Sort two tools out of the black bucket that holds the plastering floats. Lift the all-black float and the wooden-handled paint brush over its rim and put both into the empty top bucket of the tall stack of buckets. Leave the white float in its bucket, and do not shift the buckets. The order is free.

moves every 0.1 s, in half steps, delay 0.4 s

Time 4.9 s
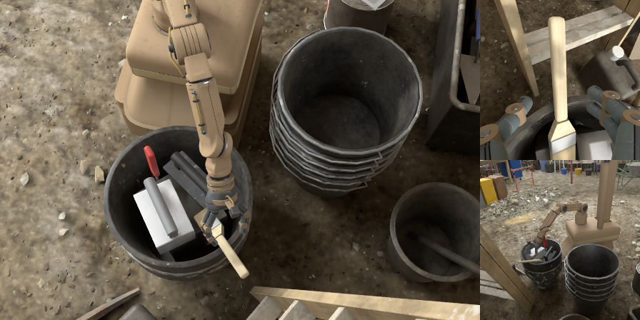C569 R486849332510576435409481463056t500464622i510534623m490534623e468781413

Rt500513500i500488500m500488500
R500500498t500505498i500497499m500497499
Rt500514493i500490496m500490496
R498500500t500524486i500481491m500482491
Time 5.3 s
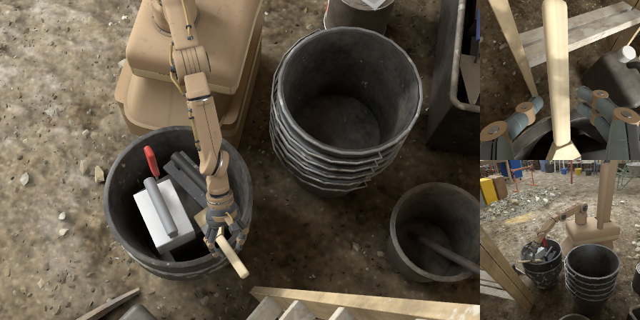C569 R487857327513575435409482462032t500476623i510523623m490523623e467794412

Rt500528483i500477489m500477489
Rt500518489i500484492m500483492
Rt500511495i500488496m500488496
Rt500508497i500491497m500491497
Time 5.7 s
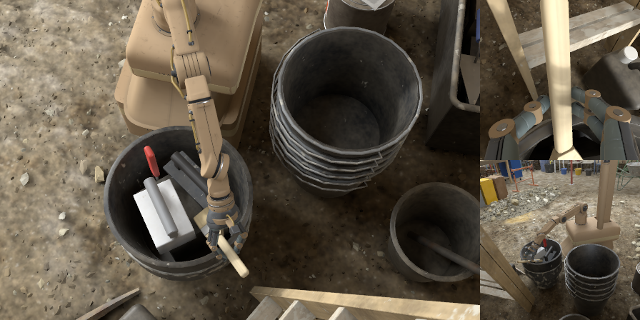C569 R487858327513575435409482462016t500485621i510515623m490515623e467798412

Rt500507497i500492497m500492497
Rt500506498i500493498m500493498
Rt500502500i500496499m500496499
Rt500499502i500499500m500499500
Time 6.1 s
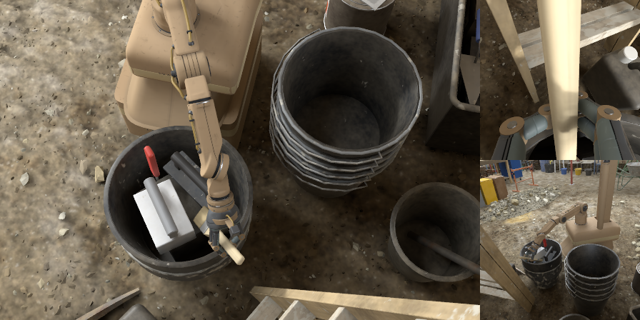C569 R487858327513575435409482462000t500502615i510502619m490502619e467798412

Rt500498502i500499500m500499500
Rt500492504i500505502m500505502
Rt500480505i500517503m500516503
Rt500472505i500524502m500524502
Rt500475503i500522501m500522501
Rm500514500
Ri500506500
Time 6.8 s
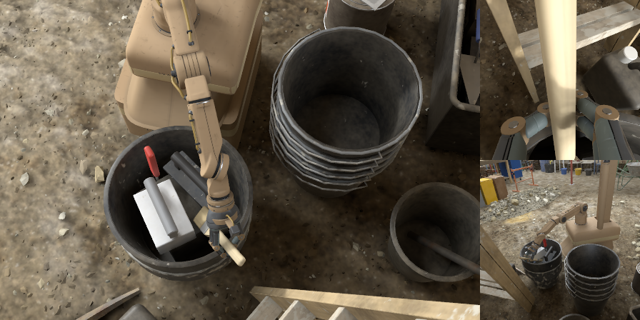C569 R487858327513575435409482462000t500495619i510507622m490507622e467798412

hold
hold
hold
hold
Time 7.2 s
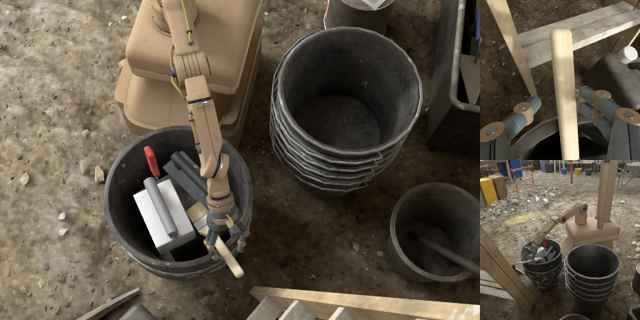C569 R487858327513575435409482462043t500471622i510528623m490528623e467798412

hold
hold
hold
hold
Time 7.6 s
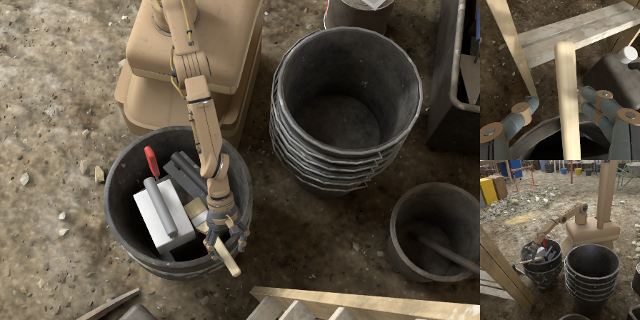C569 R487858327513575435409482462044t500470622i510528623m490529623e467798412

hold
R487502511508496496500
R473506523516492495500
R466510530521490491500
R466516534523490487500
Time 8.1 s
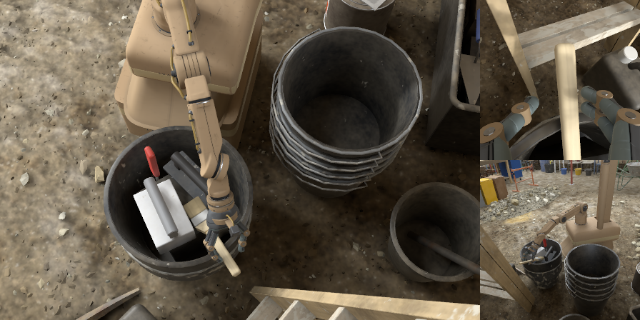C569 R487858327513575435409482462044t500470622i510528623m490529623e467798412

R470522530523486485500
R477526525519484483500
R483526517511486483500
R491520512505490486500
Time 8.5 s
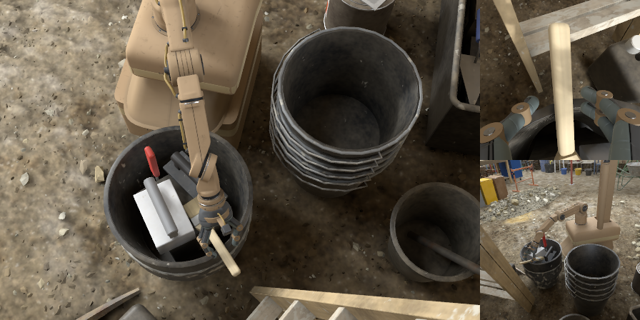C569 R482860332520581445411492455044t500470622i510528623m490529623e461792411

R498512508502494492500
hold
hold
hold
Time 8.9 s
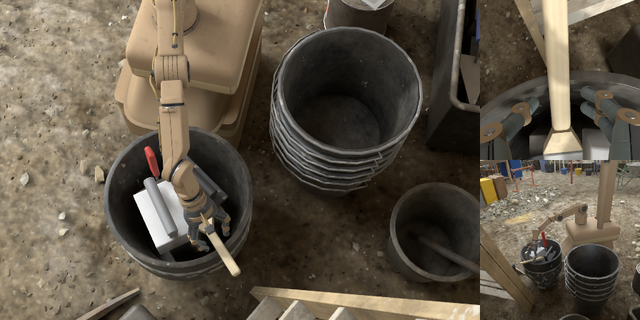C569 R478865336534584457415507447044t500470622i510528623m490529623e456799411

R498496500t500506500i500495500m500495500
Rt500511500i500489500m500489500
R500496500t500512500i500488500m500488500
R500498500t500513500i500488500m500488500
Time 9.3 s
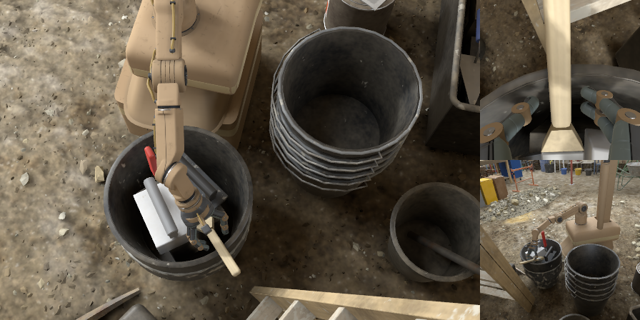C569 R477867337538583459417511445044t500470622i510528623m490529623e454803411

Ri500492500m500491500
Rt500508497i500494498m500494498
Rt500518491i500486494m500487494
Rt500528483i500478489m500479490
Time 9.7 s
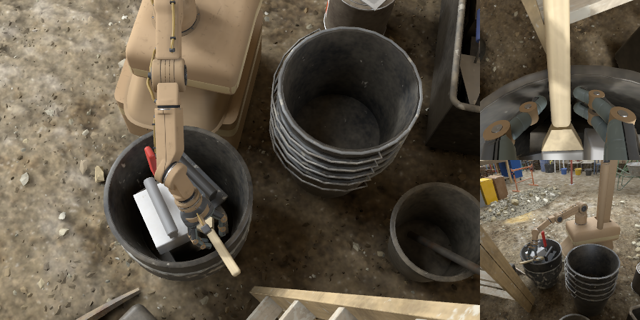C569 R477866337538583459417510445022t500482622i510518623m490518623e454802411

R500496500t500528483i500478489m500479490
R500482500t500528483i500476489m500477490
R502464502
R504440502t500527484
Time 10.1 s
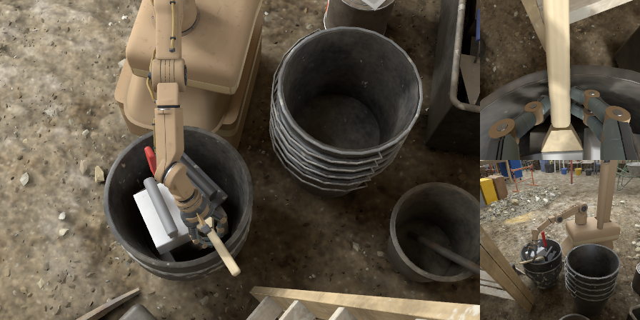C569 R477866337538583459417511445016t500485622i510516623m490515623e454802411

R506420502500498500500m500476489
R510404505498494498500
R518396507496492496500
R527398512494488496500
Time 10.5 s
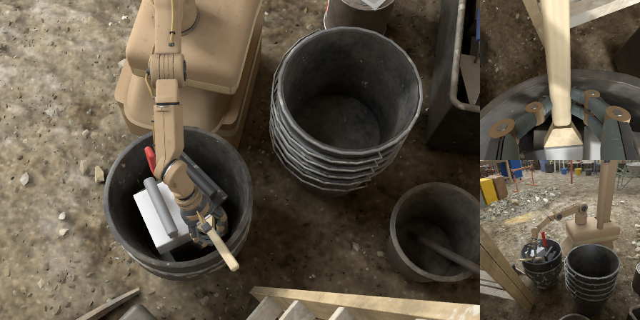C569 R478859337538583459417510445016t500486621i510516623m490516623e455792410

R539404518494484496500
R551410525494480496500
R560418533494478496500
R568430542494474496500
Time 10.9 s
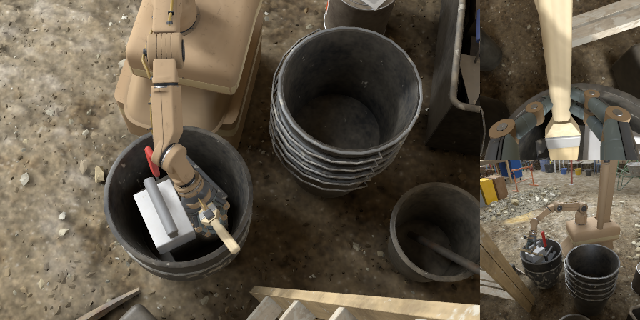C569 R482837339542581459421510440016t500486621i510516623m490516623e456775413

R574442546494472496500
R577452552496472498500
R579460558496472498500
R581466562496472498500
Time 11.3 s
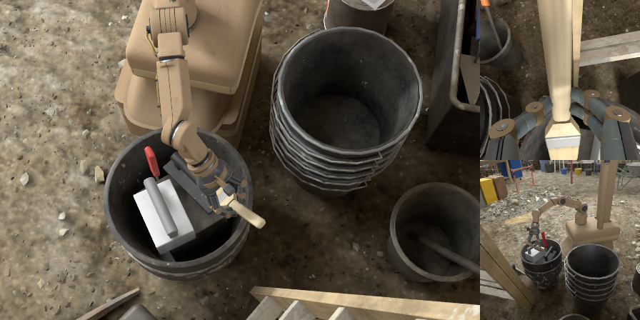C569 R495819346550578462432509427016t500486621i510516623m490516623e460762419

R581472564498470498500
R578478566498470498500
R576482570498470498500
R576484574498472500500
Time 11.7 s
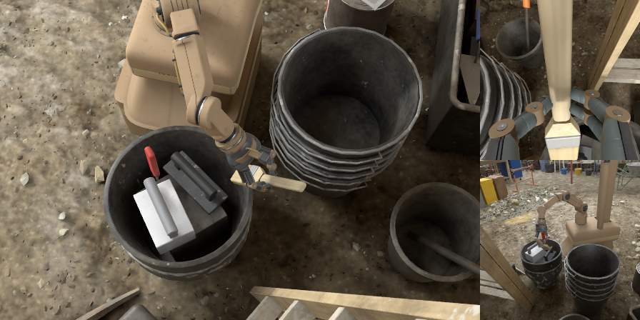C569 R513810359558576471448506415016t500486621i510516623m490516623e465755425

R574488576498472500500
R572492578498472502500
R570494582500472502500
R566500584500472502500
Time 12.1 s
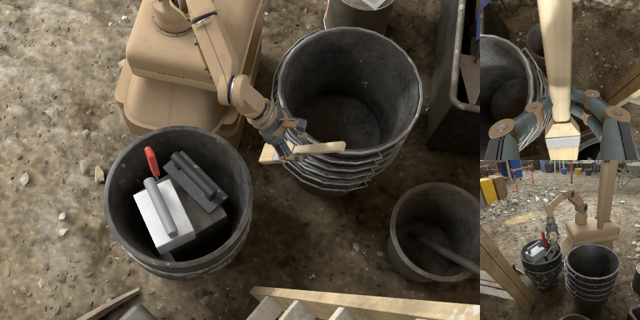C569 R530805374563576482468505405016t500486621i510516623m490516623e471751431

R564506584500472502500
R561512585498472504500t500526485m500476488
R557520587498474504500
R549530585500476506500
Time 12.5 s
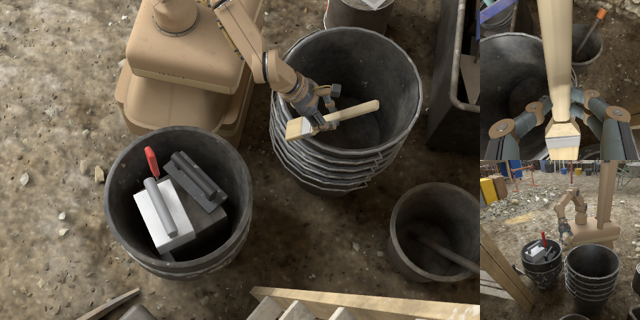C569 R546804392564577494488503401016t500486621i510516623m490516623e477750437

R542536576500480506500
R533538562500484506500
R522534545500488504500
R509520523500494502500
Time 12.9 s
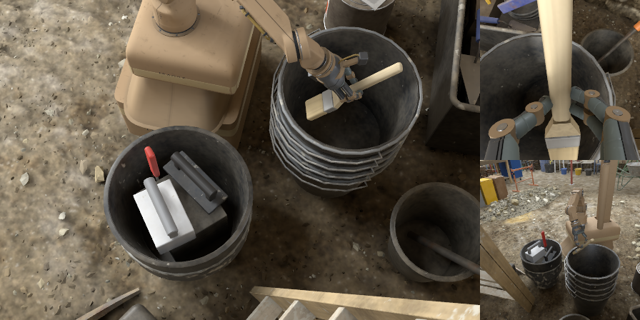C569 R558809411561579505507501400016t500486621i510516623m490516623e484751442

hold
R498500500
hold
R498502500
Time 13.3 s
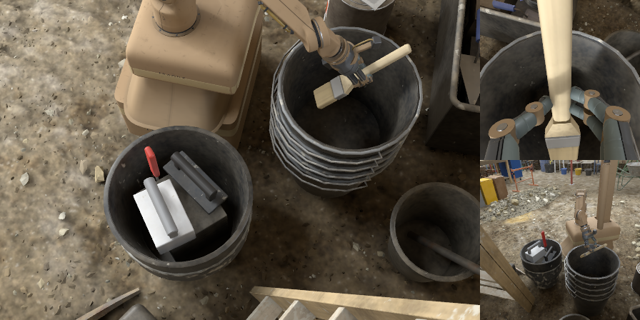C569 R564815422557581510516500401016t500486621i510516623m490516623e488753444

R498520500500498504500
R500542498500498508500
R502558498500498508500
R500568500500496508500
R500578502499496510500
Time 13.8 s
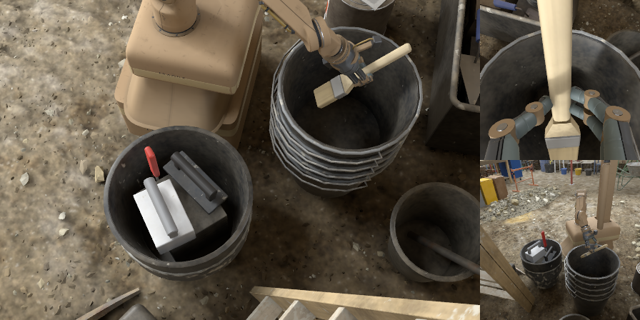C569 R564816422557581510516501401016t500486621i510516623m490516623e489754444

R500584502497496512500
R500586502497496512500
R498586500497498510500
R498586502497498510500
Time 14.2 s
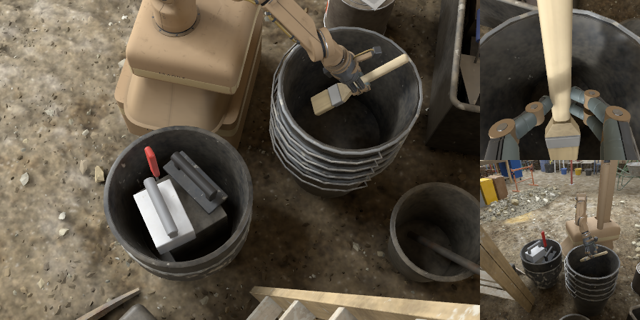C569 R564830422551585511519502402016t500486621i510516623m490516623e494762441

R498586504495496510500
R498586504495498510500
R498582504494498508500
R500574506492498508500
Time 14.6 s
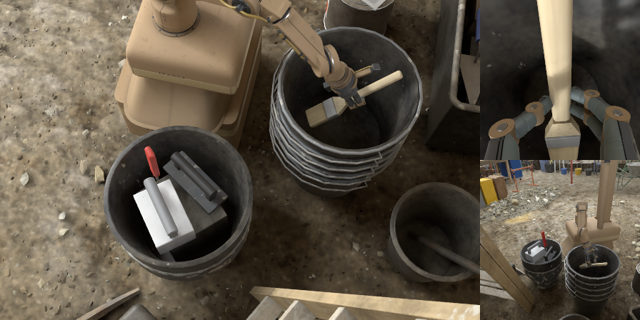C569 R564850422543589511521502402016t500486621i510516623m490516623e500775440

R500566506492498508500
R498556506492498506500
R498544506494500504500
R500532504494500502500t500526486i500475488m500475487
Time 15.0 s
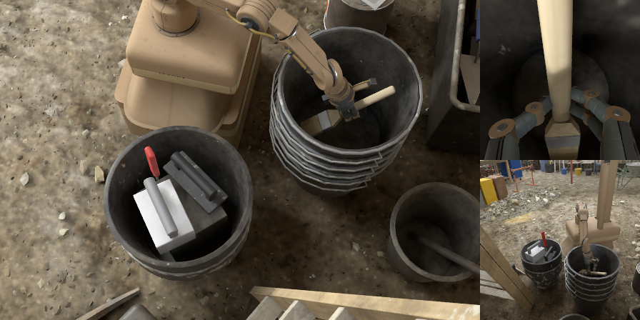C569 R564869423537593508523499403016t500486621i510516623m490516623e504790440

R500522502496500502500
R498512502498500502500
hold
hold
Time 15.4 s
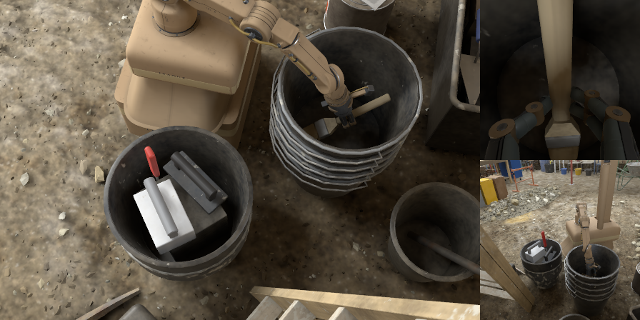C569 R564881424533594503524495403016t500486621i510516623m490516623e504800443

hold
hold
hold
R498496500
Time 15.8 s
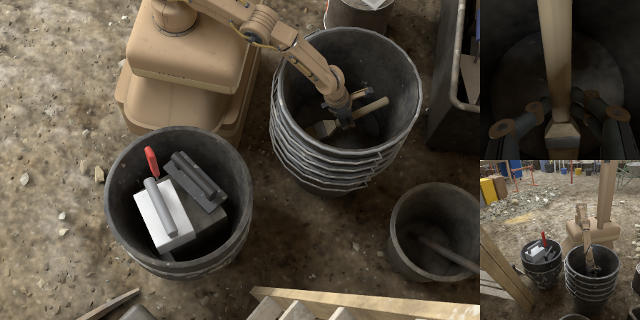C569 R564883424532595502524494403016t500485621i510515623m490515623e504803443

hold
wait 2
Rt500514494i500487495m500487495
R496496500t500501500i500499500m500499500
R496494500t500499500i500501500m500501500
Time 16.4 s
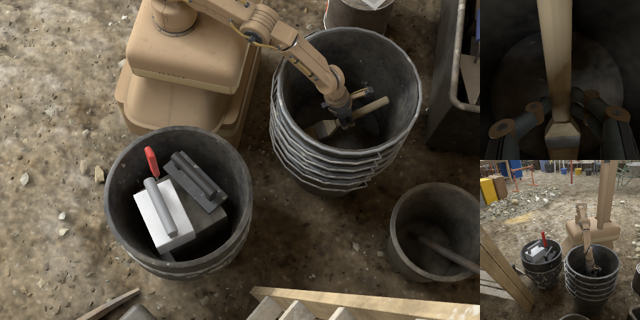C569 R564883424532595502524494403016t500485621i510515623m490515623e504802443

R496492500t500499500i500502500m500502500
R494480500500502504500t500499500i500502500m500502500
R488464497500506508500t500498500i500502500m500502500
R480442493499510512500t500491500i500508500m500508500
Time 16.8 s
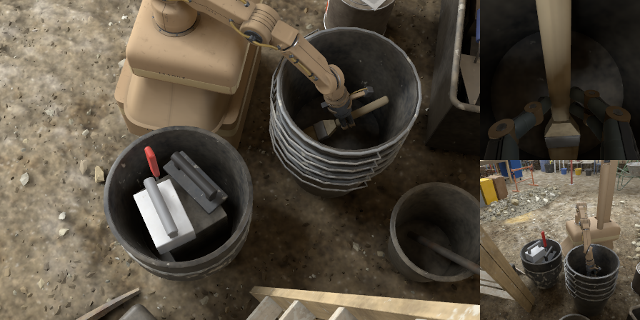C569 R564883424532595502524494403019t500483622i510516623m490517623e504801443

R472424490499514514500t500486500i500513500m500513500
R465412488497516514500t500482500i500517500m500517500
R457406488495518516500
R451406485493520516500
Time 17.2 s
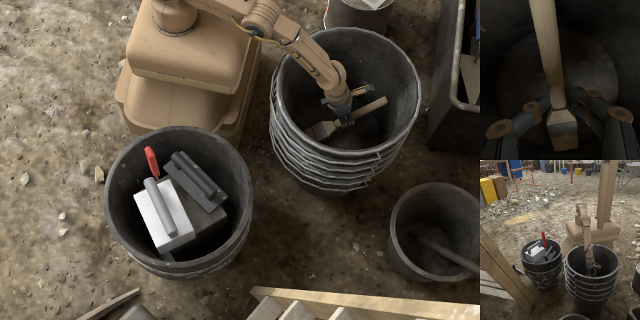C569 R562877424528596501522494403022t500482622i510519623m490519623e505796443

R447406483493520514500
R443410481493522512500
R439414479491522512500
R431420474489522511500
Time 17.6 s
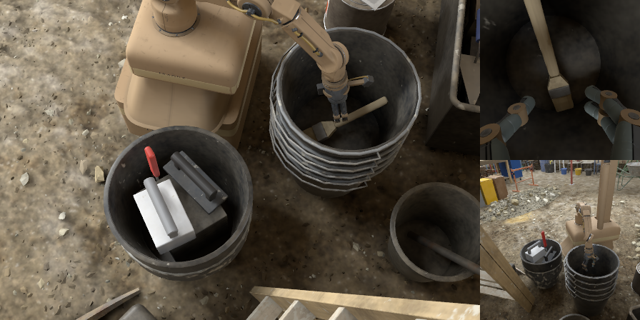C569 R553855421516598494508492401057t500464622i510535623m490535623e502772444

R425426472489524511500
R418438469489526511500
R412452465489528511500
R406468459489528511500
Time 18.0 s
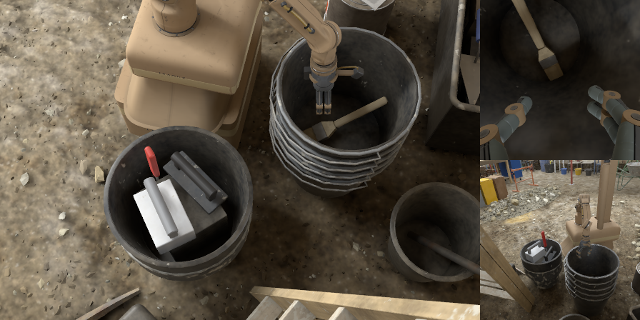C569 R539836416508599485493486401059t500463622i510536623m490536623e493756446

R404484457489530513500
R404504457487530513500
R404522457487528513500
R406536457489528513500
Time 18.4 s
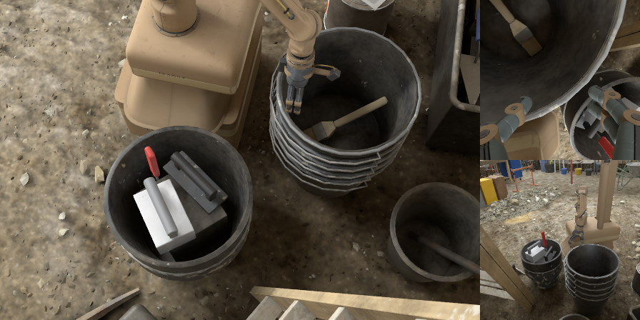C569 R521825408497597477475477406059t500463622i510536623m490536623e482747448

R410544459489528513500
R414552459487526513500
R418558459487524511500
R422564462489524509500
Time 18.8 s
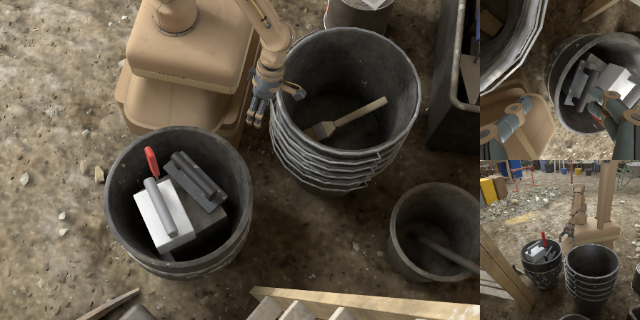C569 R500829399483594472458467416059t500463622i510536623m490536623e477745445

R426568464489522509500
R434570466490520507500
R446570471492518506500
R459562478494512504500
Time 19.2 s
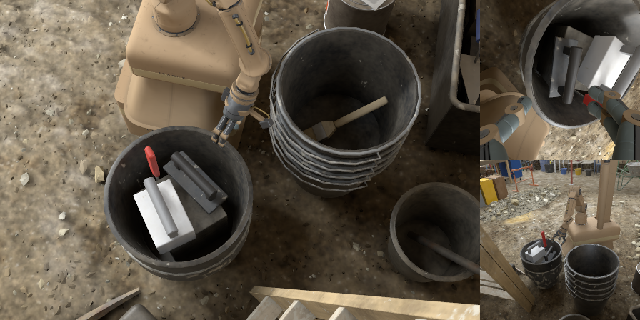C569 R482841390470590469446457428059t500463622i510536623m490536623e477750436

R473548484494508502500
R486526491
hold
hold
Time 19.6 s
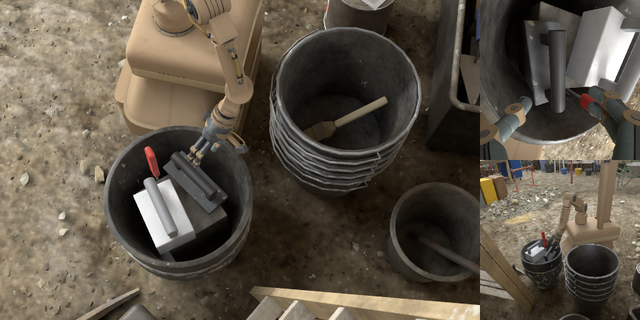C569 R471854385462587468440451437059t500463622i510536623m490536623e477758428

hold
R492520494500500498500t500506500i500494500m500494500
R485538489t500511500i500489500m500489500
R483544487498500498500t500512500i500488500m500488500
R485544487t500512500i500488500m500488500
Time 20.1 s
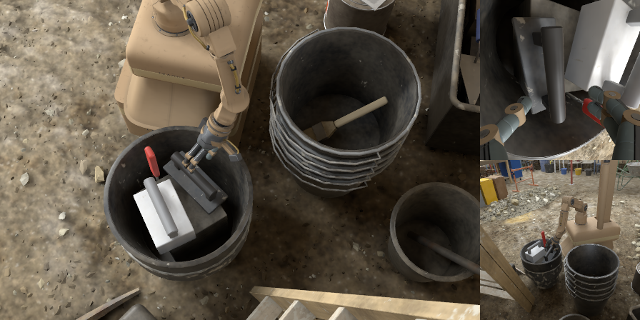C569 R468859383461586467438449440059t500463622i510536623m490536623e477763424

R487536489t500512500i500488500m500488500
R490526493t500503499i500497499m500497499
R494514496t500513496i500490497m500490497
Rt500522490i500483494m500483494
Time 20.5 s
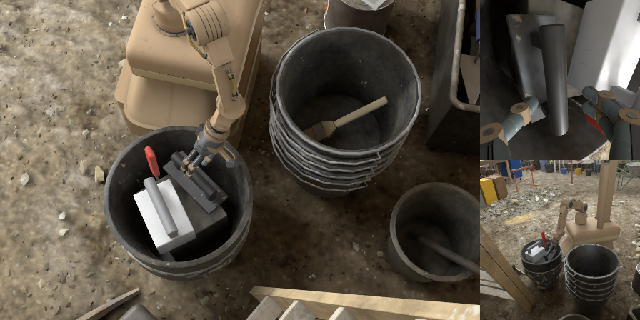C569 R465867381462586467438450440040t500473622i510527623m490527623e476771419

Rt500529485i500477491m500477491
hold
Rt500528485i500478491m500478491
hold
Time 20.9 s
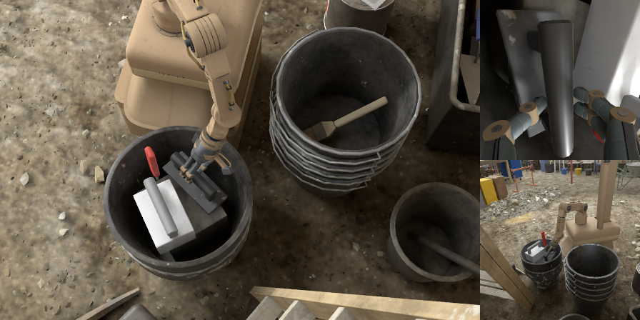C569 R464872379462586467438450440024t500481621i510519622m490519622e476774418

hold
R502480500
R508462498
R520446493
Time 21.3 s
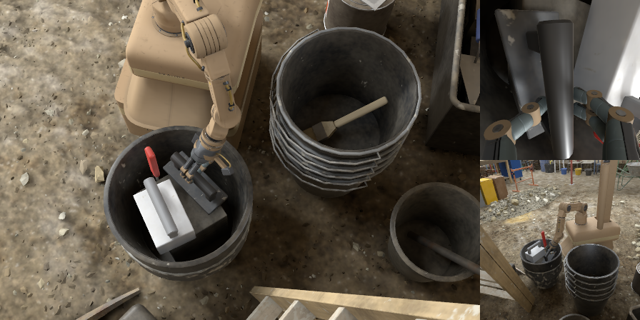C569 R464872379462586467438450440021t500482621i510517622m490518622e476774418

R531430490
R527414489498506500500
R520402493498512500500
R524398501500514498500
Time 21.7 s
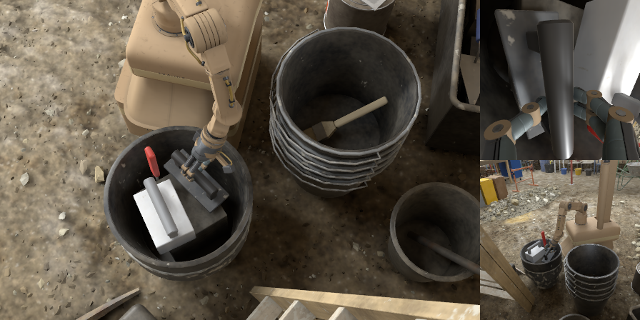C569 R466865379462586467438450440021t500482621i510517622m490518622e476769420

R532402510500514496500
R543408516500512494500
R555416525498512492500
R564426532499512488500
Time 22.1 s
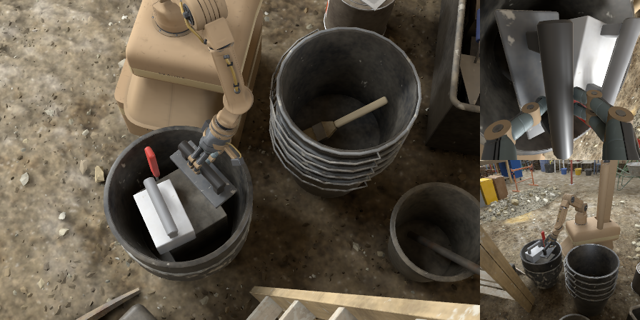C569 R472844378461586469433450445021t500482621i510517622m490518622e476757428

R572432536499510486500
R576440538499508486500
R578446540499508486500
R580452542501508484500
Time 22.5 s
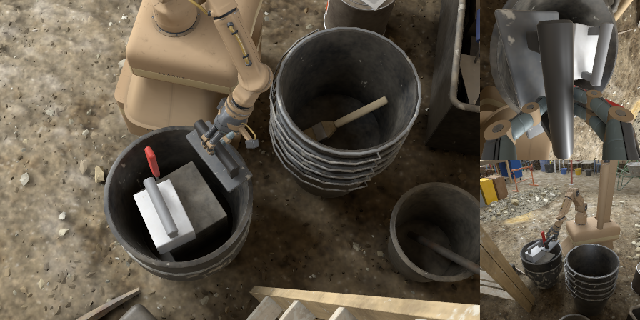C569 R484826383464589471426454451021t500482621i510517622m490518622e476749436

R584456545501508484500
R586462545499508484500
R586470545497508484500
R588482547497508484500
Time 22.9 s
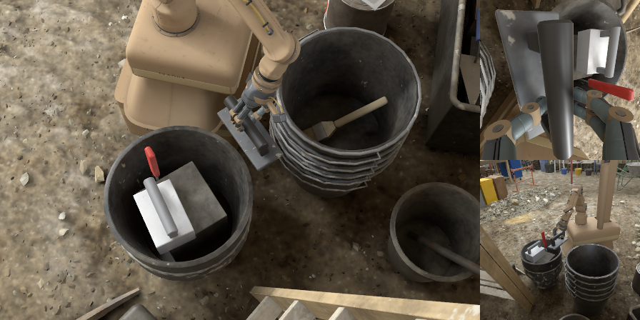C569 R501814392472592473418462456021t500482621i510517622m490518622e479747443

R590494547497508484500
R584512545497508488500
R572528540497506490500
R554538531494506492500
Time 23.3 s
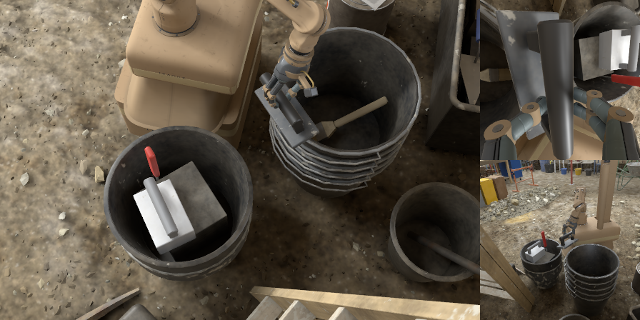C569 R521808403481594473412472461021t500482621i510517622m490518622e486750447

R539536520
R520522509496502498500
R504506502498502498500
hold
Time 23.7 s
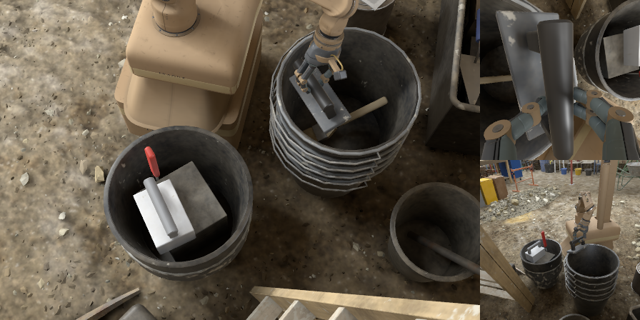C569 R537813412487595471409477466021t500482621i510517622m490518622e495757449

hold
hold
hold
R498500498
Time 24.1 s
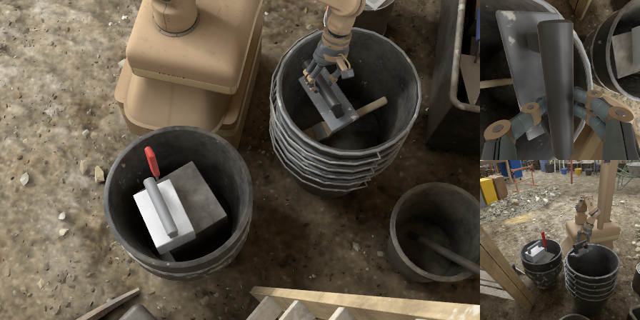C569 R540815413487594470408477468021t500482621i510517622m490518622e497759450

hold
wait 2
R504520506498502500500
R509544513494504502500
R513562517492504504500
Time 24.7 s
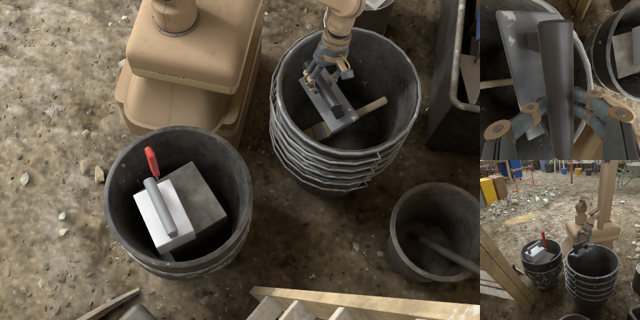C569 R540816413487594470408477468021t500482621i510517622m490518622e497759450

R513572519492506504500
R513580519490506503500
R513586521490506501500
R511590521488506499500
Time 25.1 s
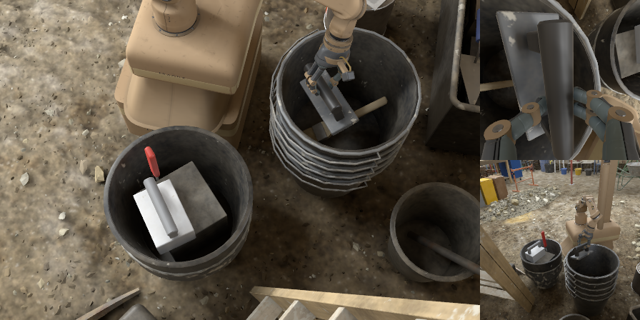C569 R541822414486593467408475470021t500482621i510517622m490518622e499761451

R507590518488506499500
R501590516488506499500
R499588514486506497500
R495582512486504495500
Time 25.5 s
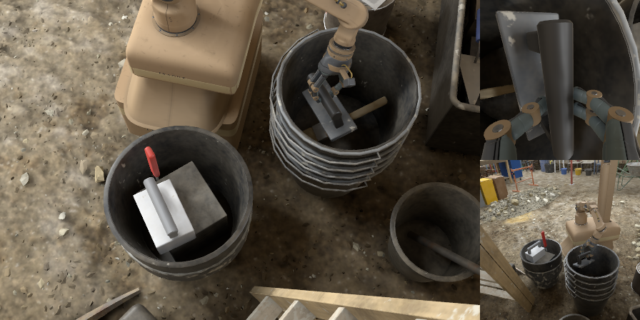C569 R545844419481589460407470478021t500482621i510517622m490518622e506775454

R492572508488502497500
R490560503490502497500
R490550501492502498500
R492536500494502498500
